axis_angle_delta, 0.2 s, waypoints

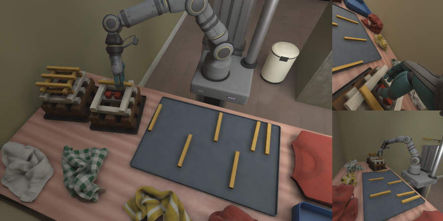R 403 -334 192, 0 0 -100, 95 32 0, 26, tips 13 20 104, 18 59 105, 3 59 105. Base. Camera 904 56 790, -56 -23 -80, -34 94 -3

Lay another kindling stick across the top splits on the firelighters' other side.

position: 1.9 6.9 -0.9; rotation: 0.00 0.00 1.00 8.3; gripper: 2.6; thumb: 0.0 0.0 0.0; index: 0.0 0.0 0.0; middle: 0.0 0.0 0.0
base: 0.0 0.0 0.0
